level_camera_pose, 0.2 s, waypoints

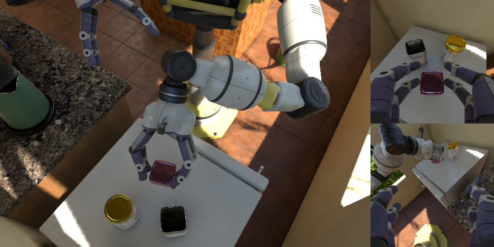R -211 676 698, 44 62 -65, -90 33 -28, 202, tips 29 -117 235, 29 116 235, -29 116 235, -29 -116 235. L -73 810 287, -16 73 -67, -97 0 24, 69, tips 29 47 234, 29 -47 234, -29 -51 235, -29 51 235. Camera 933, 0 87 50, 100 0 0
R447669424544562435410533472202t500500500i500500500m500500500r500500500 L482703322484573433403500524069t500500500i500500500m500500500r500500500

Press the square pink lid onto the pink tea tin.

R447669424544562435410534472202 L485697318494573431400500508069m500515497r500485497
